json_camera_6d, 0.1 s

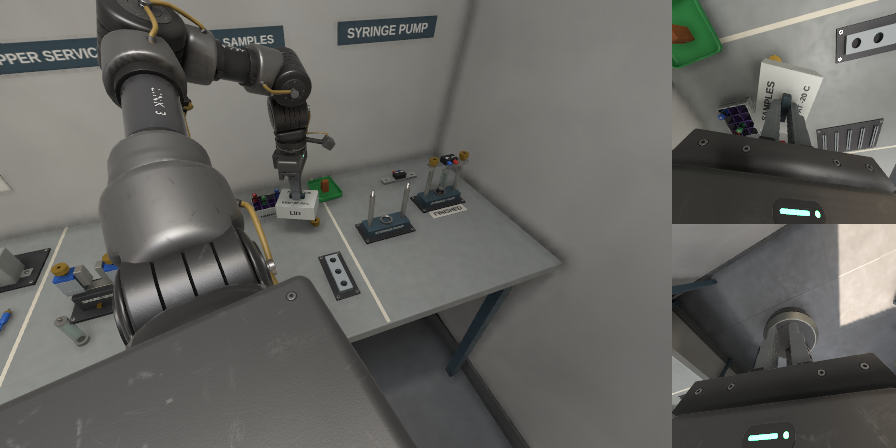R 500 322 183, 0 74 67, 15 66 -73, 16. L -99 -79 778, 1 75 66, -10 66 -74, 11. Base. Head 60 42. Camera 594, 0 -74 -67
{"right": {"position": [0.500, 0.322, 0.183], "rotation": [0.988, -0.103, 0.112, 0.152, 0.664, -0.733], "gripper": 0.016}, "left": {"position": [-0.099, -0.079, 0.778], "rotation": [0.995, 0.059, -0.077, -0.097, 0.660, -0.745], "gripper": 0.011}, "base": [0.000, 0.000, 0.000], "head": [1.046, 0.734]}

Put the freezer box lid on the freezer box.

{"right": {"position": [0.500, 0.322, 0.183], "rotation": [0.988, -0.103, 0.112, 0.152, 0.663, -0.733], "gripper": 0.016}, "left": {"position": [-0.134, -0.103, 0.805], "rotation": [0.997, -0.048, 0.055, 0.073, 0.669, -0.740], "gripper": 0.008}, "base": [0.000, 0.000, 0.000], "head": [1.045, 0.734]}
